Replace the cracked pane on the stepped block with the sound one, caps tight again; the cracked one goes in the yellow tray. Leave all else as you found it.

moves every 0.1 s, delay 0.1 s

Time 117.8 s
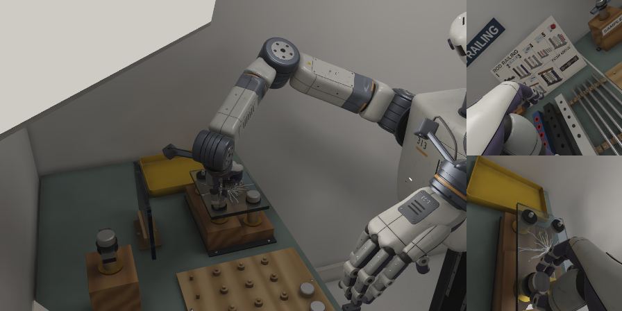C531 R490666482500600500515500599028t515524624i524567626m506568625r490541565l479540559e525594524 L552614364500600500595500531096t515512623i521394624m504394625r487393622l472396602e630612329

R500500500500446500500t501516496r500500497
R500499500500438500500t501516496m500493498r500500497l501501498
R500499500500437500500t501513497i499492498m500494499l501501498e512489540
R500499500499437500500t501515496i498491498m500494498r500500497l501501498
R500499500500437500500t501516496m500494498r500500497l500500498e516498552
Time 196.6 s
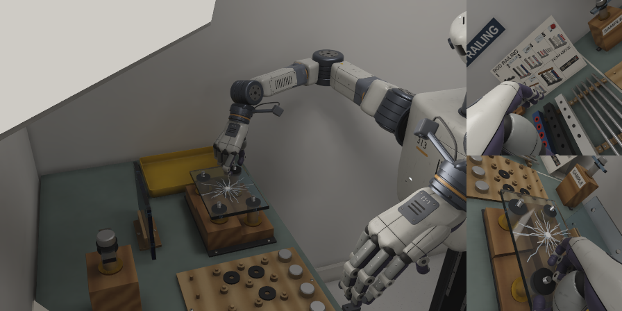C531 R500673525500600501456501410030t516516607i516578607m506543574r490540566l479539560e571623599 L552614364500600500595500531096t515512623i521394624m504394625r487393622l472396602e630612329

Rt501511499i501488500
Ri501488500
Rt500504500i500501500
Rt500501499i500500499m500500498r500500498l500500498
Rm500500497r500500497
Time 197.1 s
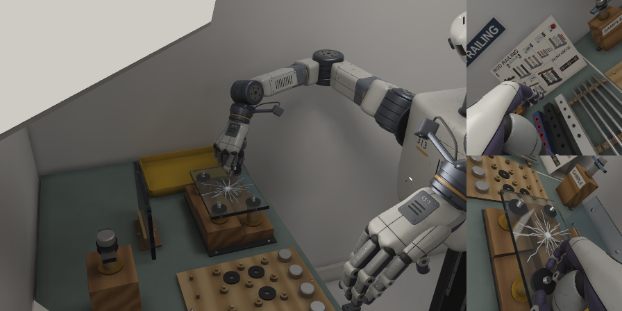C531 R500673525501600501456501410020t516523606i517572607m506543573r490540565l479539559e571623599 L552614364500600500595500531096t515512623i521394624m504394625r487393622l472396602e630612329

Rt500501499i500497499m500500497l501500497
R500497500t500502500m500500497r500500497
R500493499t500503500m500500497r500500497l501501498
R500489499i500497500m500500497r500500497l500500498
R500488500m500500497l500500498
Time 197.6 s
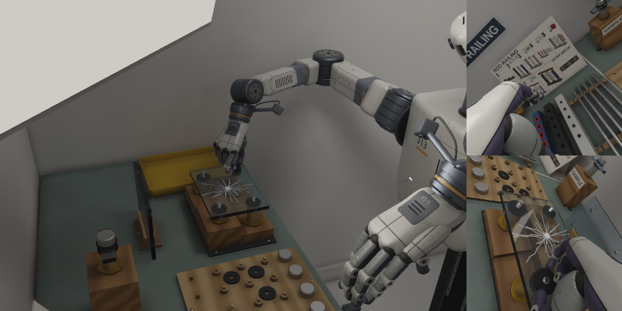C531 R500671525500600501456501410020t516523607i517571607m506544569r490540561l479540556e571623599 L552614364500600500595500531096t515512623i521394624m504394625r487393622l472396602e630612329

R500487500r500501498l500501498
R500488500t501504499m500501498
R500491500
hold
hold
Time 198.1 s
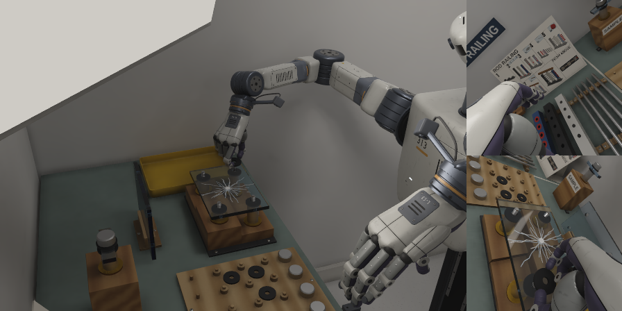C531 R500666525500600501456501410020t517523607i517571608m506545566r490541560l479541554e571623599 L552614364500600500595500531096t515512623i521394624m504394625r487393622l472396602e630612329

hold
R500497493499498500500
R501493484499496501500
R501494467500493501500
R502497452500491500500e469482483
R502499441500489500500e461478477
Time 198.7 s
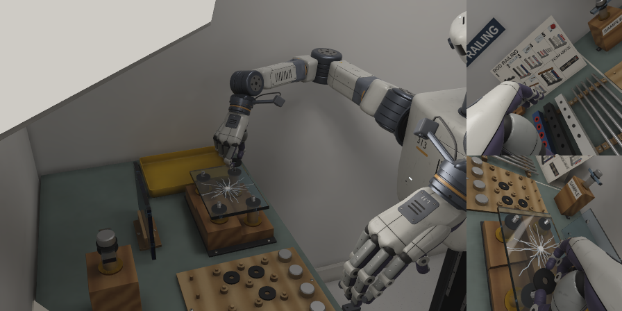C531 R501665514500600500464500407020t517523607i517571608m506545566r490541560l479541554e564619595 L552614364500600500595500531096t515512623i521394624m504394625r487393622l472396602e630612329

R502499440500488500500e460478473
R503500440500488500500e459481468
R503500440500489500500e460481464
R503500440499489500500e461484460
R503500439499488500500e463486458
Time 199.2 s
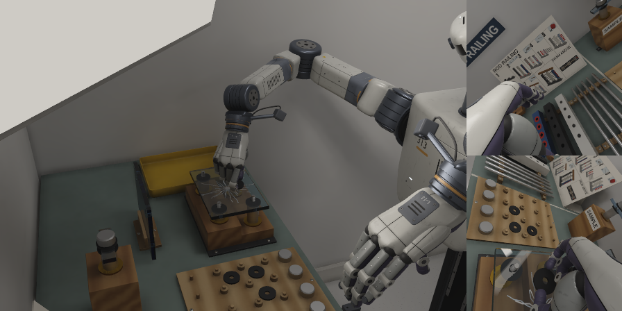C531 R502664488500600501480501402020t517523607i517571608m506545566r490541560l479541554e544609579 L552614364500600500595500531096t515512623i521394624m504394625r487393622l472396602e630612329

R503500440499488500500e465490455
R503500439500488500500e467490452
R503500440500489500500
R503500440500489500500
R503503440499488500500
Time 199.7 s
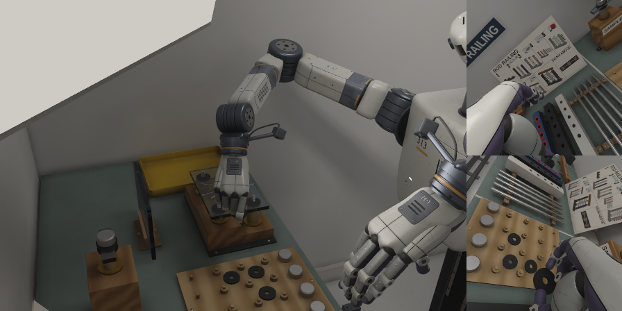C531 R504665456500600501502501400020t517523607i517571608m506545566r490541560l479541554e529606555 L552614364500600500595500531096t515512623i521394624m504394625r487393622l472396602e630612329

R502507442499488501500e479505446
R502520449499487501500e483511450
R502534457500487500500
R502547470500488500500
R501551480499489500500
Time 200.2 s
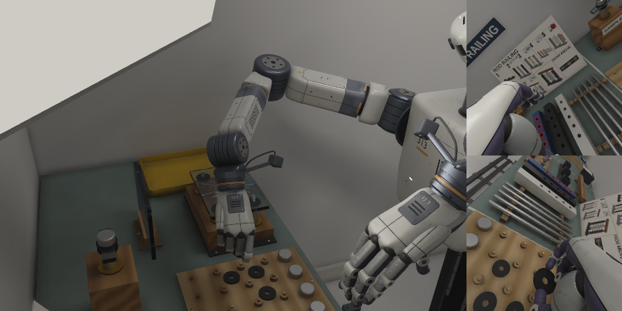C531 R505674434500600501521501402020t517523607i517571608m506545566r490541560l479541554e520614532 L552614364500600500595500531096t515512623i521394624m504394625r487393622l472396602e630612329

R500546489499491501500e495530481
R500538493499493500500e498523488
R500529496t499503499i501496498r499501499
R500525499500499500500
R500518500
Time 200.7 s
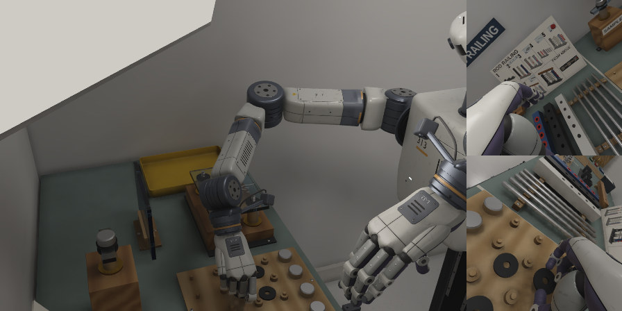C531 R505693429501600500532500405020t517523607i517571608m506545566r490541559l479541554e519625525 L552614364500600500595500531096t515512623i521394624m504394625r487393622l472396602e630612329

R500512500t500503499i500497499
R500506500t500501500i500499500
Rt500499500i499501500
Rt500497500i500503500
Rt498495500i499506500
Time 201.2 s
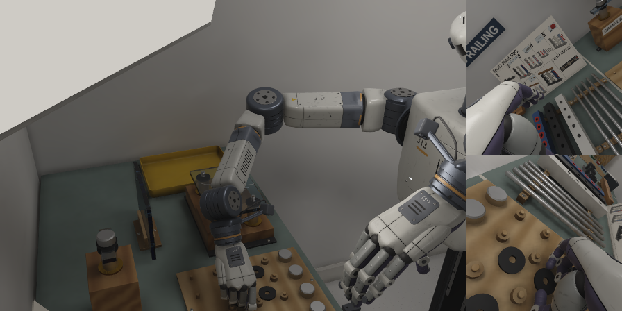C531 R505697429500600500532500405022t516522607i517572607m506545566r490542559l479541554e519627525 L552614364500600500595500531096t515512623i521394624m504394625r487393622l472396602e630612329

Rt499494500i499507500m500499504r500500502l500499502
Rt500496500i499506500m500499505r500500503l500499504
Ri500505500m500500506r500500504
Ri500502500m500500504l501499504
Rt500499500i500500501m500500503r500500502
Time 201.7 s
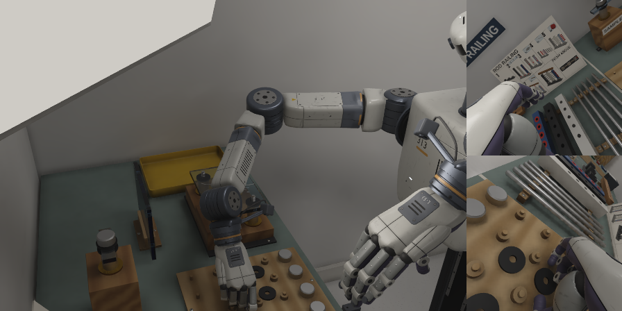C531 R505697429500600500532500405030t516516607i516580607m506544572r490542563l478540558e519627525 L552614364500600500595500531096t515512623i521394624m504394625r487393622l472396602e630612329

Ri500499500r500500502
Rl500500501
Ri500499500r500499501
Rr500499501
R500499500 L500498500
R500495500e500493500 L500494500e500494500
R500487500r500500501e500486500 L500487500e500487500
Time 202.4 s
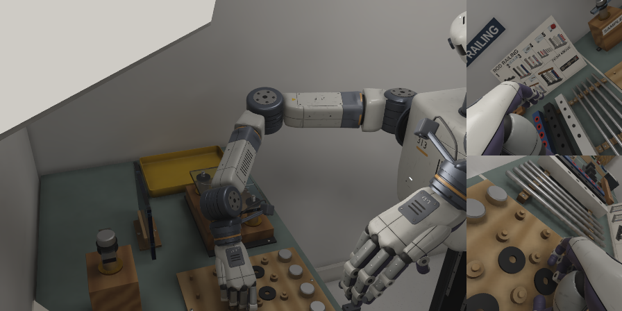C531 R505696429500600500532500405030t516516607i516578608m506544574r490540565l478539560e519626525 L552612364500600500595500531096t515512623i521394624m504394625r487393622l472396602e630611329

R500479500e500479500 L500480500e500480500
R500474500e500476500 L500475500e499476500
R500469500e500472501 L500469500e497473501
R500473500e500475501 L500473500e498475501
R500478500e500479500 L500478500e499479500
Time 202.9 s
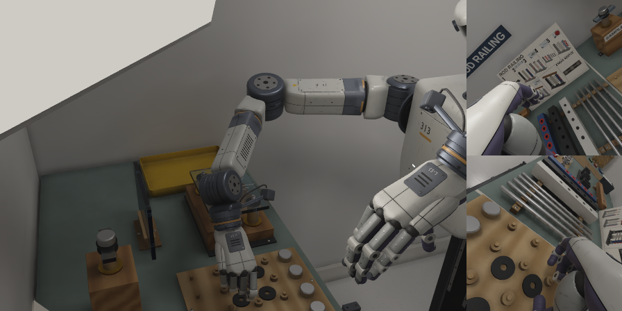C531 R505684429500600500532500405030t516516607i516578608m506544574r490540566l479539560e519615525 L552601364500600500595500530096t515512623i521394624m504394625r487393622l472396602e629600330

R500479500e500479500 L500478500e500478500
R500479500e500479500 L500479500e501478500
R500480500e500479500 L500480500e501479500
R500480500e500480500 L500480500e500480500
R500480500e500480500 L500480500e500480500
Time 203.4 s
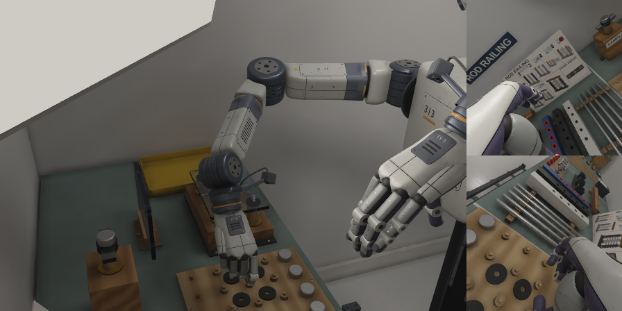C531 R505673429500600500532500405030t516516607i516578608m506544574r490540566l479539560e519605525 L552590364500600500595500531096t515512623i521394624m504394625r487393622l472396602e629590330

R500481500e500480500 L500481500e500481500
R500482500e500481500 L500483500e500482500
R500481500e500481500 L500482500e500482500
R500482500e500482500 L500482500e500482500
R500482500e500482500 L500481500e500481500
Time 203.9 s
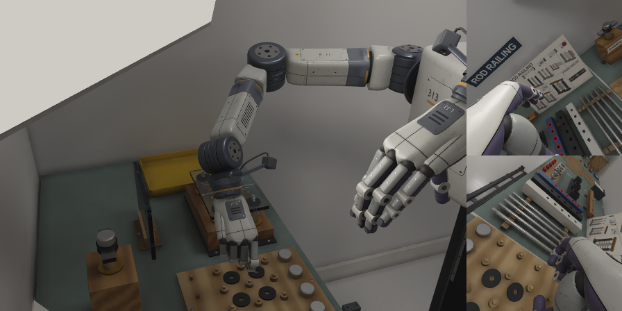C531 R505665429500600500532500405030t516516607i516578608m506544574r490540566l479539560e519596525 L552582364500600500595500531096t515512623i521394624m504394625r487393622l472396602e629581330

R500482500e500482500 L500481500e500481500
R500483500e500482500 L500483500e501482499
R500487500e500484499 L500488500e503484499
hold
hold
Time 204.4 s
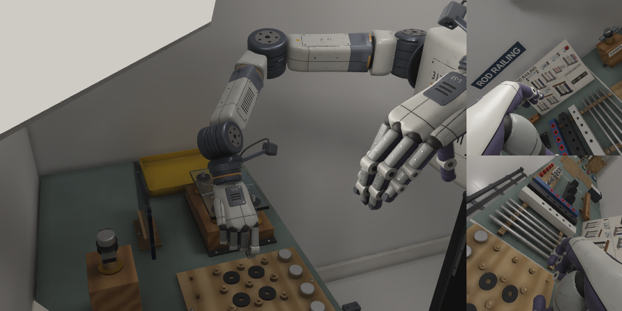C531 R505658429500600500532500405030t516516607i516578608m506544574r490540566l479539560e519588525 L552575364500600500595500531096t515512623i521394624m504394625r487393622l472396602e630573329

hold
hold
hold
hold
Rt501499502i500501503m500500502
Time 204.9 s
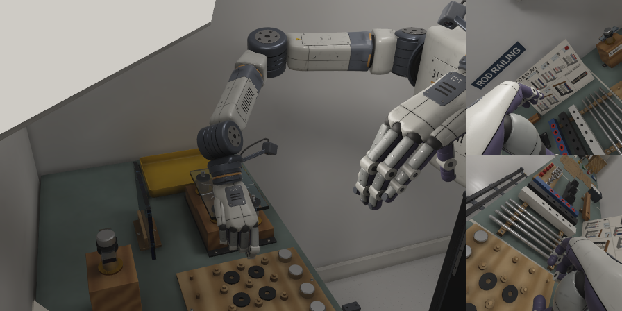C531 R505659429500600500532500405030t516516607i516578608m506544574r490540566l479539560e519588525 L552575364500600500595500531096t515512623i521394624m504394625r487393622l472396602e630573329

Rt502495509i500507511m499501514r500500504l501499501
R500500500t502486515i502518516m498512534r499501527l501498516
Rt499478514i504523513m498542547r497528551l499512540
Rt498478507i505518505m499554536r497560550l494544546
Rt501485501m500548517r499559529l492565527
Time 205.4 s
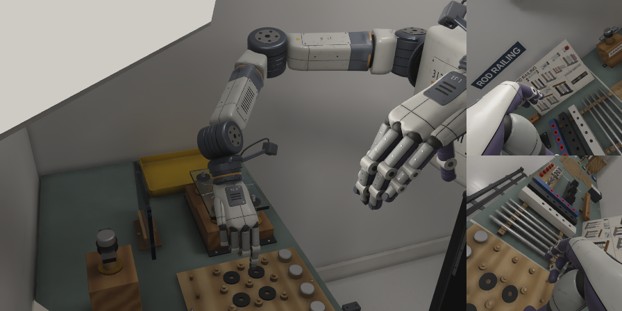C531 R505659429500600500532500405081t516494624i519604625m504578623r488563617l478549599e519588525 L552575364500600500595500531096t515512623i521394624m504394625r487393622l472396602e630573329

Rt499494499m500528502l492554503
Rt499498500i501503499m500513500r500518498l499526494
Rt498499500r500509498l500509496
Rm500502500
hold
